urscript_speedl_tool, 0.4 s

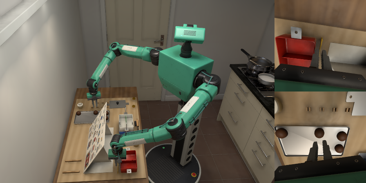R -333 1202 1499, 3 100 -8, 96 -1 27, 14. L -101 1235 935, 0 100 0, -100 0 -4, 8. Base. Camera 1308, 1 57 82, 100 -2 0

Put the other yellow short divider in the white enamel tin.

speedl(in_tool([0.000, 0.000, 0.000, 0.00, 0.00, 0.00]), a=5) # right
rq_move(222) # right
speedl(in_tool([-0.003, 0.000, 0.052, 0.00, 0.00, 0.00]), a=5) # left
rq_move(234) # left
set_base([0.000, 0.000, 0.000])
